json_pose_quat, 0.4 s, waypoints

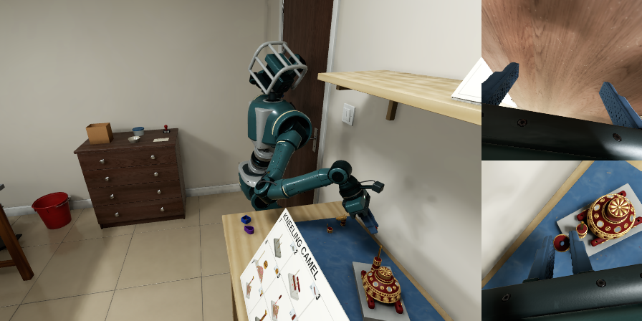R 140 -698 188, 45 -37 -81, -65 -76 -2, 21. L 214 455 408, 82 16 -55, 17 -98 -3, 110. Base. Camera -394 -1270 733, 17 89 -41, 98 -20 -3
{"right": {"position": [0.140, -0.698, 0.188], "rotation": [0.100, 0.892, -0.333, 0.289], "gripper": 0.021}, "left": {"position": [0.214, 0.455, 0.408], "rotation": [0.052, -0.877, -0.070, -0.472], "gripper": 0.110}, "base": [0.000, 0.000, 0.000]}

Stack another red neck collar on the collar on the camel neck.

{"right": {"position": [0.137, -0.741, 0.183], "rotation": [0.120, 0.871, -0.384, 0.282], "gripper": 0.000}}
